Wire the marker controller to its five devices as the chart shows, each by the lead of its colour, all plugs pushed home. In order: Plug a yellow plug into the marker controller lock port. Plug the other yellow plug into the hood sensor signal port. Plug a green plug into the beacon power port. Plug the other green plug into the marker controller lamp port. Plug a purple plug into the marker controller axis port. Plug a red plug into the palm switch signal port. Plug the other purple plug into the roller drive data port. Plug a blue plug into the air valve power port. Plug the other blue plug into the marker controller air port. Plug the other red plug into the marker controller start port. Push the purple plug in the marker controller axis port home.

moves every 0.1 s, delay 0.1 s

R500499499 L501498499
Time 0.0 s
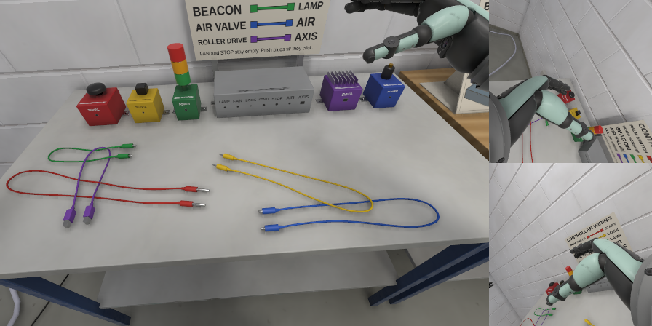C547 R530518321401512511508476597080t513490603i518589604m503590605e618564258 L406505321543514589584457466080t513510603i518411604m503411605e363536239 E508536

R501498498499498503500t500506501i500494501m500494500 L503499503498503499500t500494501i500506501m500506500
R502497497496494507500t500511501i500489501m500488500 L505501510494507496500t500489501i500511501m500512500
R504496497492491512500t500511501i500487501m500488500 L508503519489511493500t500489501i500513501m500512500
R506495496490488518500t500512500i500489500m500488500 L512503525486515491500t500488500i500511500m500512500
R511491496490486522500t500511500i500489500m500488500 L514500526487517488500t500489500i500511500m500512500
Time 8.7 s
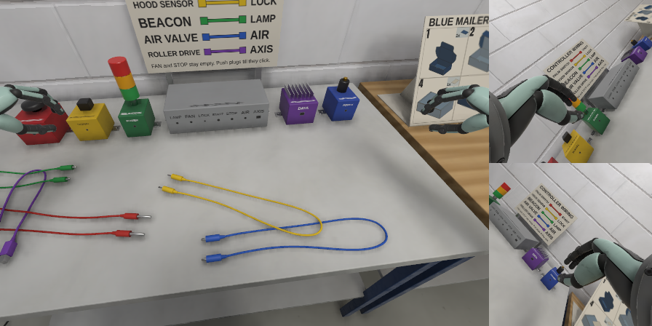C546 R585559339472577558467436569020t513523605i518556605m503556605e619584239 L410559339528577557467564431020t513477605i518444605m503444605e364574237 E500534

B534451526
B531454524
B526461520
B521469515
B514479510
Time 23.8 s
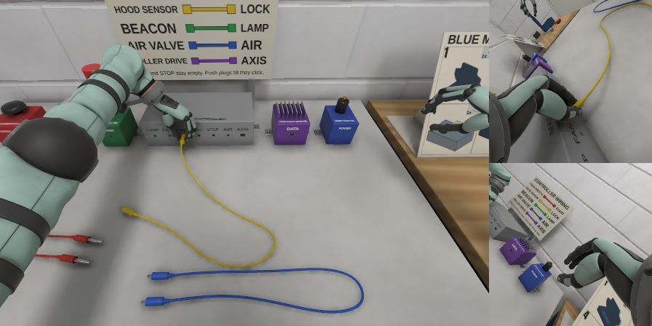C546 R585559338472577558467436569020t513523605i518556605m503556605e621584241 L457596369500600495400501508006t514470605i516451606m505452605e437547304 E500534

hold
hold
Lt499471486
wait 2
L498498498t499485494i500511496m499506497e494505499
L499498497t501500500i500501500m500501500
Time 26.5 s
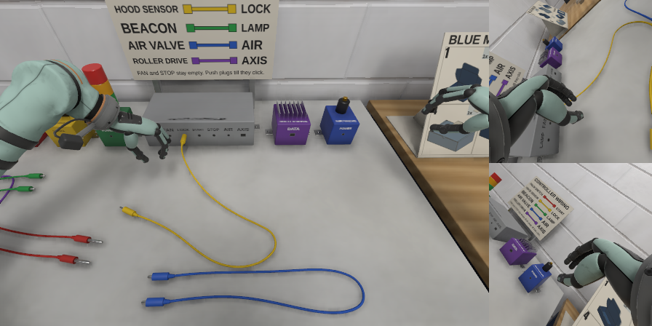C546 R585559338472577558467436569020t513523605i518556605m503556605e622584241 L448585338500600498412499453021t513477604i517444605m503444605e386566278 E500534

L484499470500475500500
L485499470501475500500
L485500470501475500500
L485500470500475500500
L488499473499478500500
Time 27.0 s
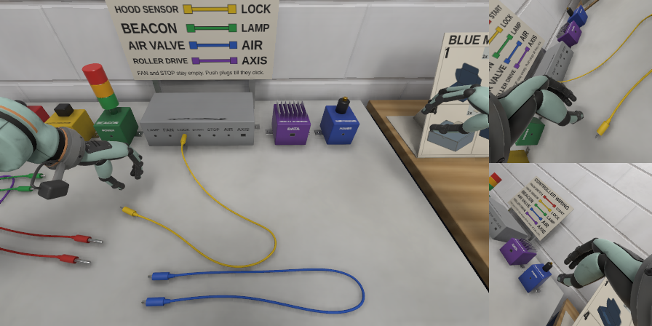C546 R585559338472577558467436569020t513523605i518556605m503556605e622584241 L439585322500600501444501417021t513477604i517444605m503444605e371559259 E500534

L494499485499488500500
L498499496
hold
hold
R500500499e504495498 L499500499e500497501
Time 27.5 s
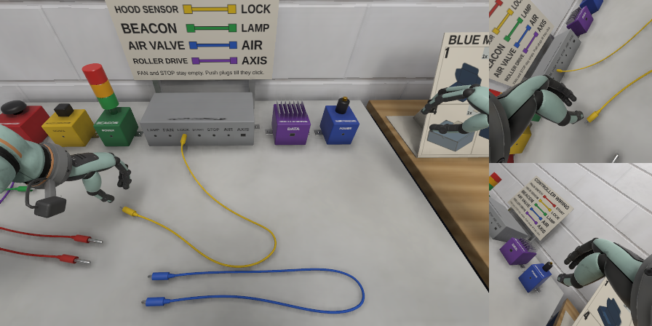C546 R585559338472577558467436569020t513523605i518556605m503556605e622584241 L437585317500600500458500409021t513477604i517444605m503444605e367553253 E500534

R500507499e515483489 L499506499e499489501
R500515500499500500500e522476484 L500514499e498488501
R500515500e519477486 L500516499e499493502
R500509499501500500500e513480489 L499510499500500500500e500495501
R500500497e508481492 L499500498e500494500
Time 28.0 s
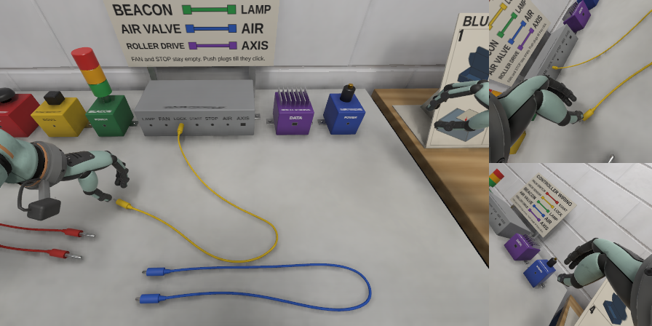C548 R585558335472577557467436570020t513523605i518556605m503556605e629568232 L437585314500600500457500409021t513477604i517444605m503444605e366542249 E500534

R499496496e504488495 Le500496500
hold
hold
hold
L499517503t500499500
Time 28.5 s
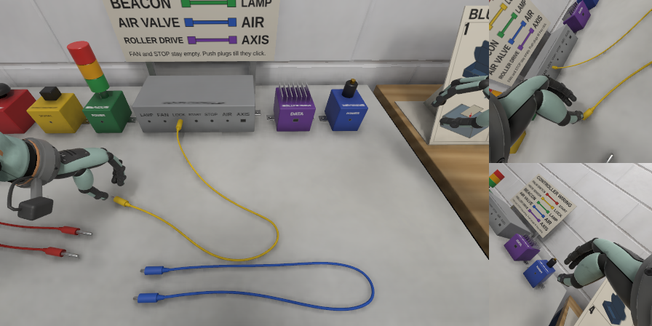C549 R585557333472577558467436569020t513523605i518556605m503556605e631562228 L437583313500600500457500410021t513477604i517444605m503444605e366538248 E500534

L498532504i500501500
L498530502
L499521500
L500510499
hold
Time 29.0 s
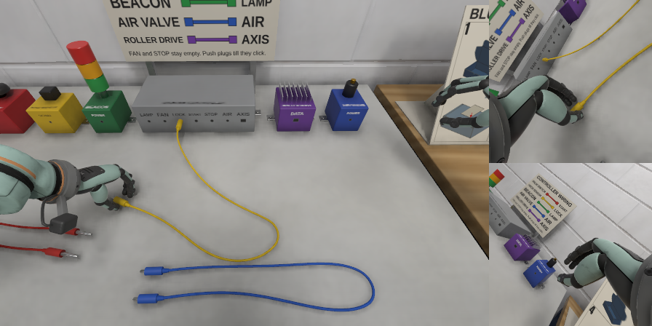C549 R585557333472577558467436569020t513523605i518556605m503556605e631562228 L436596314500600500457500410020t513477604i517445605m503444605e366546249 E500534

hold
Lt500498500i500502500m500503500
Lt500496500i500504500m500505500
Li500504500
Lt500495500i500505500m500505500
Lt500495500i500505500m500505500
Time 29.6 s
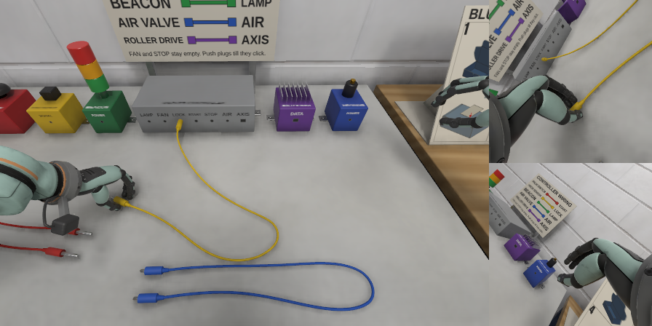C549 R585557334472577558467436569020t513523605i518556605m503556605e631562228 L436596314500600500457500410014t512475605i517448605m503448605e366546249 E500534

Lt500495500i500505500m500505500
Lt501498500i500502500m500501500
Lt501493498i500503499m501501499
Lt501488496i500505498m501502498
Lt502485495i500507497m500504498
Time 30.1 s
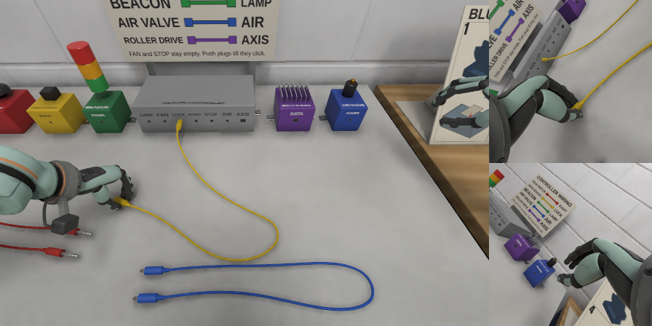C549 R585557334472577558467436569020t513523605i518556605m503556605e631562229 L436596314500600500457500410010t512474605i517451606m503451606e366546249 E500534

Lm500504498
Li499508497m500505498
hold
Lt501487496
hold
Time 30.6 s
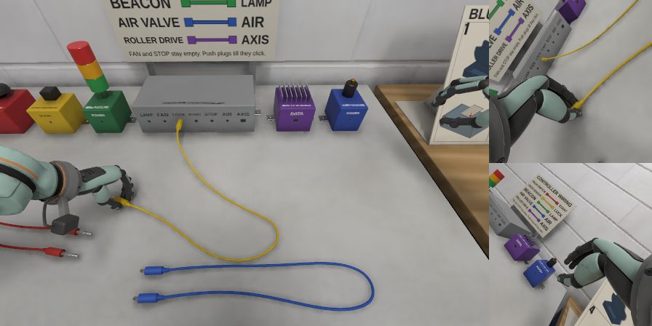C549 R585557334472577558467436569020t513523605i518556605m503556605e631562228 L436596314500600500457500410008t513472605i517452605m503451605e366546249 E500534

L500498500
L500486500
L502473501500502500500
L511472508500510500500
L520477516500519500500
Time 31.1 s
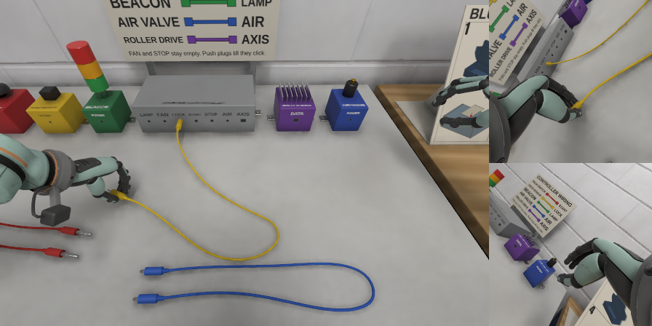C549 R585557333472577558467436569020t513523605i518556605m503556605e631562228 L437589315500600500455500411008t512472605i517451605m503451605e366544249 E500534

L526484521500525500500
L529490522500527500500
L530492522501527499500
L529492522501527499500
L529492522501527500500
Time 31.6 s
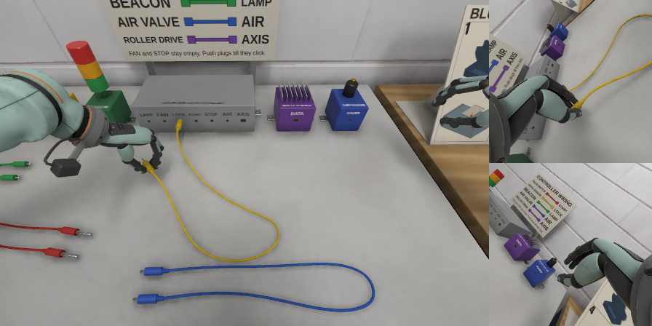C549 R585557333472577558467436569020t513523605i518556605m503556605e631562228 L452583327500600500418500442008t512472605i517451605m503451605e375552267 E500534

L529492522501527500500
L530492523500527500500
L527493521500525500500
L517495512501516500500
hold
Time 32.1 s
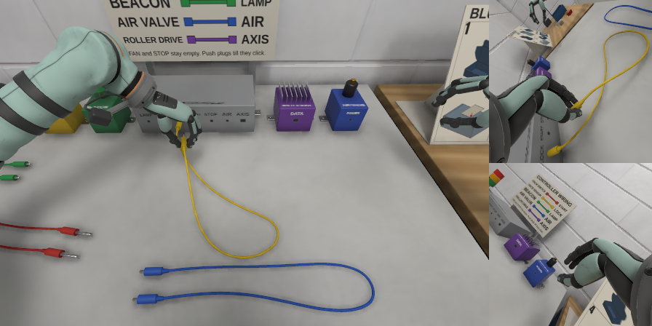C549 R585557333472577558467436569020t513523605i518556605m503556605e631562228 L468579339500600499401500488008t512472605i517451605m503451605e395556287 E500534

hold
hold
hold
hold
B500505500
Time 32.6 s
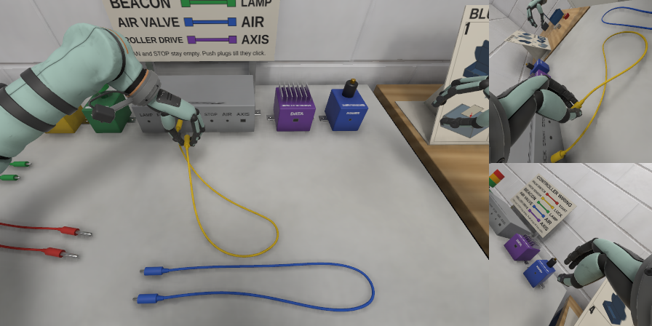C549 R585557333472577558467436569020t513523605i518556605m503556605e631562228 L468579339500600500401500489008t512472605i517451605m503451605e397556289 E500534

B500513500
B500523501
B500532501
B500540501
B500548501
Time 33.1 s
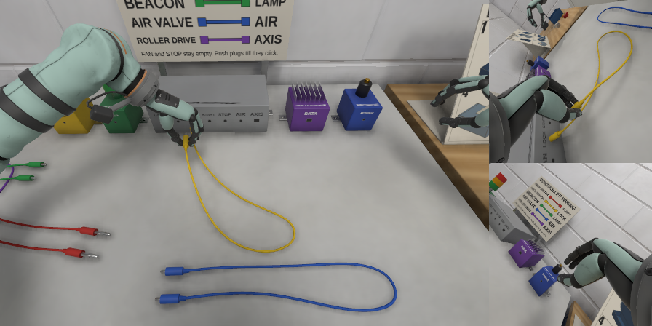C549 R584557333472577558467436569020t513523605i518556605m503556605e633562228 L467579339500600500401500489008t512472605i517451605m503451605e398556288 E500534

B500555501
B499560501
B499564502
B500566502
B500568502
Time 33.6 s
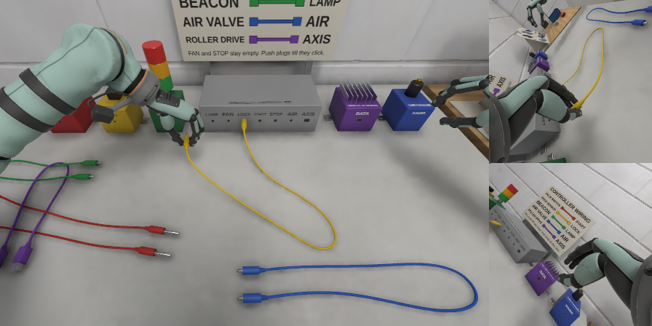C549 R585557333472577558467436569020t513523605i518556605m503556605e635562228 L468579339500600500401500489008t512472605i517451605m503451605e400556288 E500534

B499568502
B499566501
R500498498 B500564501
B500560502
B500555502
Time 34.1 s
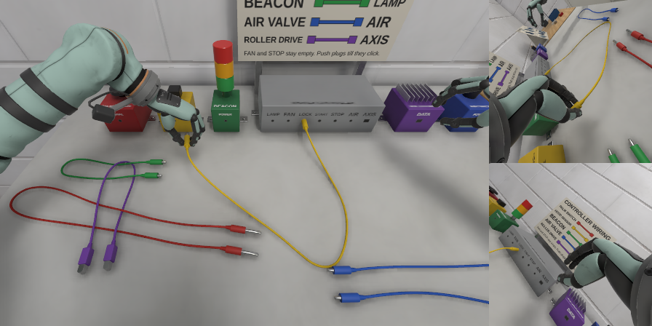C549 R585557333472577558467436569020t513523605i518556605m503556605e635562228 L468579339500600500401500489008t512472605i517451605m503451605e401556289 E500534

B500548501
B500540501
B500532501
B500523500
B500514500
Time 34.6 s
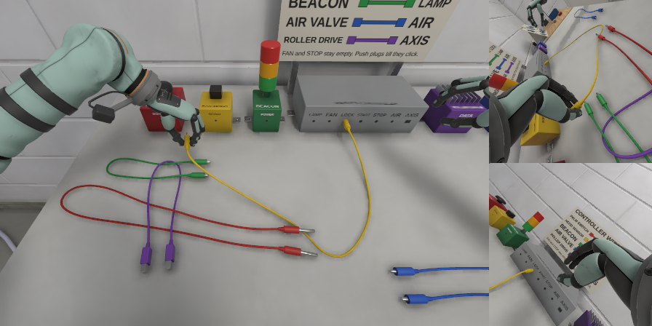C549 R585557333472577558467436569020t513523605i518556605m503556605e633562228 L468579339500600500401500489008t512472605i517451605m503451605e399556288 E500534

hold
hold
B500500500
hold
hold
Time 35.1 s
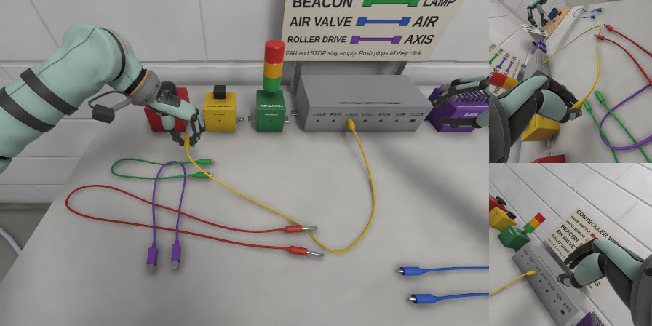C549 R585557333472577558467436569020t513523605i518556605m503556605e631562228 L468579339499600500401499489008t512472605i517451605m503451605e397556288 E500534

hold
hold
L518500508500504500500
L534502517500508500500
L537506521500508500500
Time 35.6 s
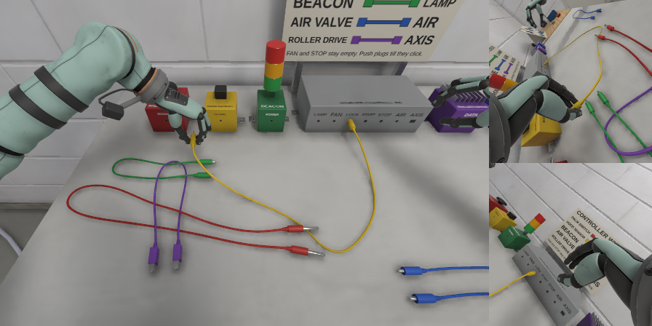C549 R585557333472577558467436569020t513523605i518556605m503556605e631562228 L473580342500600500400500493008t512472605i517451605m503451605e401556291 E500534

L530509521501506500500t500487496m500504499
L517511521501504500500
L505512521
L500510518
L499505515
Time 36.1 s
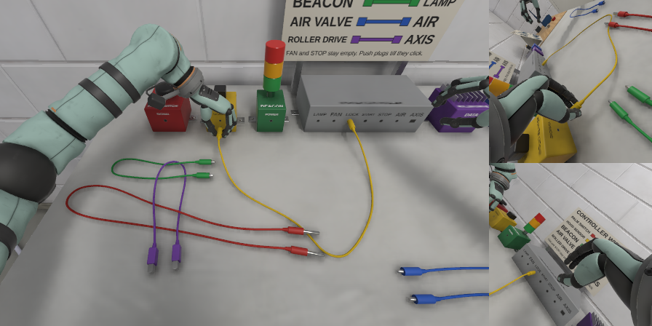C549 R585557333472577558467436569020t513523605i518556605m503556605e631562228 L484586354500600499400500501008t512472605i517451605m503451606e419557298 E500534

L500501509
hold
hold
L498498498
L498498499
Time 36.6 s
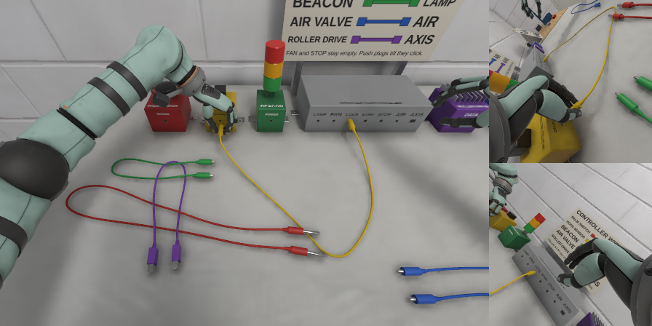C549 R585557333472577558467436569020t513523605i518556605m503556605e631562228 L484587357499600500400499501008t512472605i517451605m503451606e424557299 E500534

L496498502501500500500
L495498504
L496498505501499500500
L498499505
L499499505m501505497
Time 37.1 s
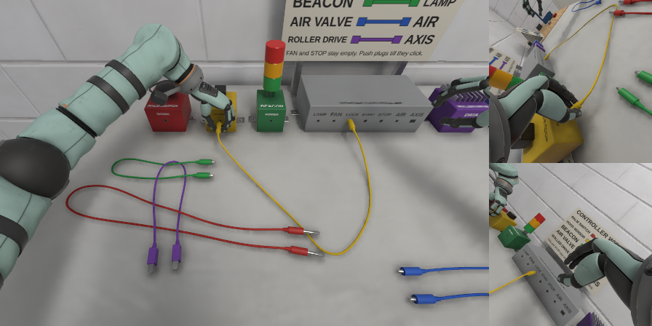C549 R585557333472577558467436569020t513523605i518556605m503556605e631562228 L483587359500600501400500501008t512472605i517451605m503451606e424556300 E500534

L499499504
L499498502
hold
hold
hold
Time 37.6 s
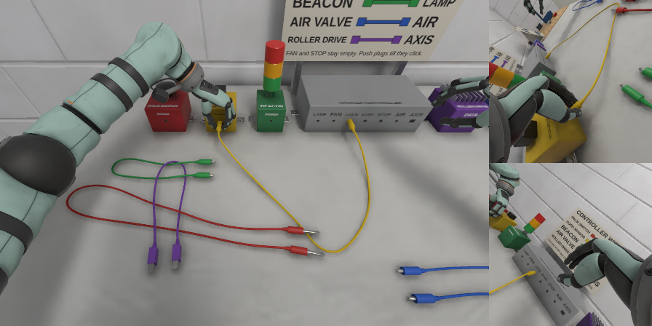C549 R585557333472577558467436569020t513523605i518556605m503556605e631562228 L483587361499600501400499501008t512472605i517451605m504451605e427555300 E500534

Lt502480493i500513495m500508497
L498499501t503472487i499519491m500511495
hold
L498499501t502472486m500512494
L498499502
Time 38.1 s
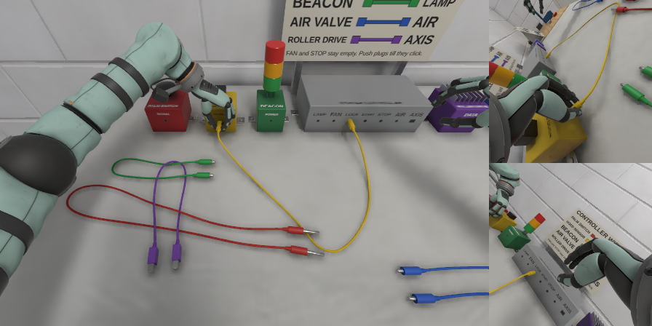C549 R585557333472577558467436569020t513523605i518556605m503556605e631562228 L483587362499600501400499501006t513471604i520452605m504451605e427555301 E500534

L498499504
L498499505
L498499505
L497499506
L497499506
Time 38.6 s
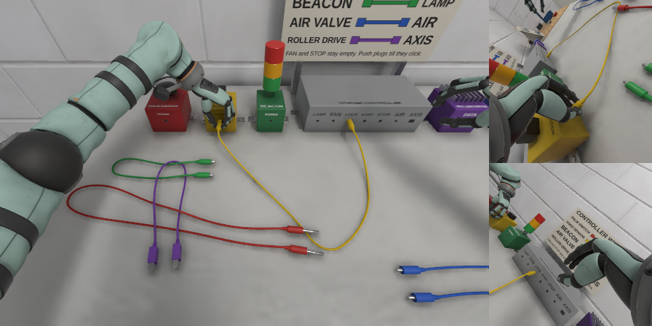C548 R585557334472577558467436569020t513523605i518556605m503556605e631562229 L483587364500600501400500501006t514471604i520452605m503451605e429554302 E500534

L497500505
Lt502472486m501511495
hold
hold
L498499501t500485494i497510496m500506497
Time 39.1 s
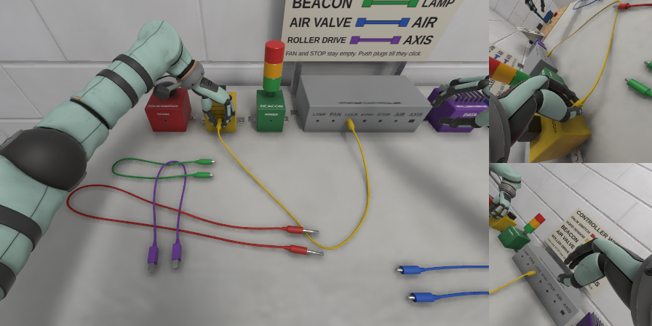C548 R585557334472577558467436569020t513523605i518556605m503556605e631562229 L482587365500600501400500501006t515470604i520452605m503451606e431553302 E500534

L498499500t499500500i500501500m499500500
L499499498t500501500i500499500m500499500
Lt500502500i501499500m500499500
L500498498t500501500i500498500m500498500
Lt500502500i500498500m500497500
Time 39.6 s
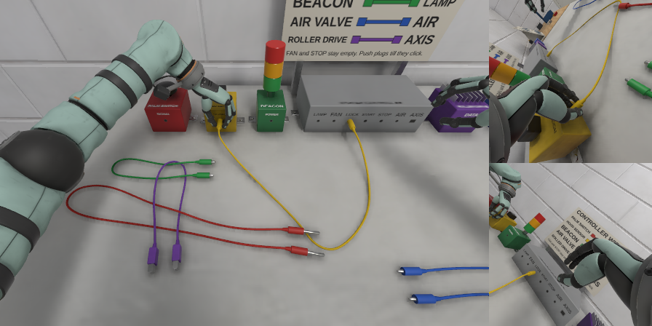C549 R585557333472577558467436569020t513523605i518556605m503556605e631562228 L483587364500600501400499501011t515473604i521449606m503449606e430554301 E500534

Lt499506500i499495500m500493500
Lt499505500i498495499m500493499
Lt499503500
Lt499500500m500497499
L498499498i499500500
